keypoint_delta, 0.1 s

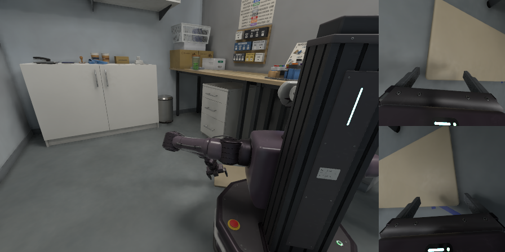R 726 791 921, -23 87 45, 92 34 -20, 110. L 232 793 1009, 38 87 33, 93 -35 -14, 110. Base. Camera 868, 1 37 93, 100 -2 0

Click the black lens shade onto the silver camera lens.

R497511501496502491500498505 L504510500501502490502497505
